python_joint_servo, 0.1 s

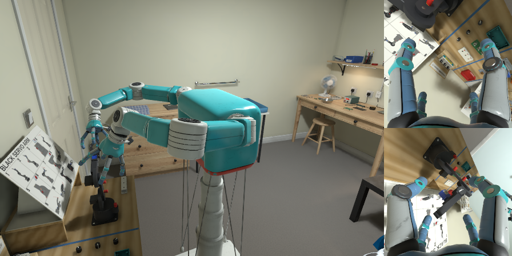R joints 76 64 -75 81 133 -58 -64, 544 -213 1097, 8 69 -72, 10 71 70, 91, tips 0 -53 124, 53 0 124, 0 51 124, -55 0 124. L joints 96 53 -80 107 -102 70 -107, 524 122 1153, 47 -14 -87, -88 5 -48, 126, tips 0 73 123, 73 0 123, 0 -72 124, -73 0 123. Torso joints 540. Base. Camera 504 897 1595, -37 -85 -38, -92 39 0
right.servo_j([1.321, 1.112, -1.315, 1.419, 2.329, -1.018, -1.116])
right.gripper.move(0.091)
right.move_thumb(0.000, -0.053, 0.124)
right.move_index(0.053, 0.000, 0.124)
right.move_middle(0.000, 0.051, 0.124)
right.move_ring(-0.055, 0.000, 0.124)
left.servo_j([1.684, 0.923, -1.402, 1.862, -1.778, 1.213, -1.861])
left.gripper.move(0.126)
left.move_thumb(0.000, 0.073, 0.123)
left.move_index(0.073, 0.000, 0.123)
left.move_middle(0.000, -0.072, 0.124)
left.move_ring(-0.073, 0.000, 0.123)
torso.move(0.540)
base.move(0.000, 0.000, 0.000)

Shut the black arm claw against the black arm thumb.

right.servo_j([1.306, 1.147, -1.295, 1.410, 2.342, -1.055, -1.145])
right.gripper.move(0.126)
right.move_thumb(0.000, -0.071, 0.124)
right.move_index(0.073, 0.000, 0.123)
right.move_middle(0.000, 0.073, 0.124)
right.move_ring(-0.073, 0.000, 0.123)
left.move_index(0.072, 0.000, 0.124)
left.move_middle(0.000, -0.072, 0.123)
